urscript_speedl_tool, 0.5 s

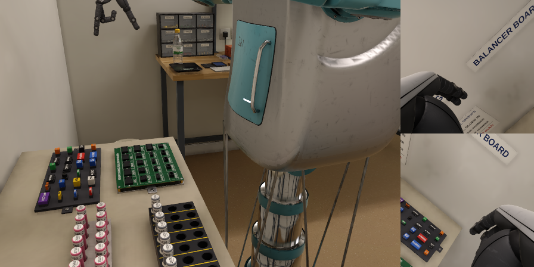R -247 95 1013, 14 99 -7, -95 12 -28, 72, tips 15 -12 123, 15 105 124, 6 43 74. L -291 -30 637, 0 100 0, 97 0 25, 96, tips 15 12 123, 21 -106 124, 4 -106 125. Base. Camera 476, 0 39 92, 100 0 0

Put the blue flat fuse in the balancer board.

speedl(in_tool([0.001, -0.013, 0.121, 0.28, 0.37, 0.51]), a=5) # right
rq_move(64) # right
set_thumb([0.000, 0.000, 0.000]) # right
set_index([0.000, 0.000, 0.000]) # right
set_middle([0.000, 0.000, 0.000]) # right
speedl(in_tool([0.000, 0.000, 0.000, 0.00, 0.00, 0.00]), a=5) # left
rq_move(0) # left
set_thumb([0.000, 0.000, 0.000]) # left
set_index([0.000, 0.000, 0.000]) # left
set_middle([0.000, 0.000, 0.000]) # left
set_base([0.000, 0.000, 0.000])
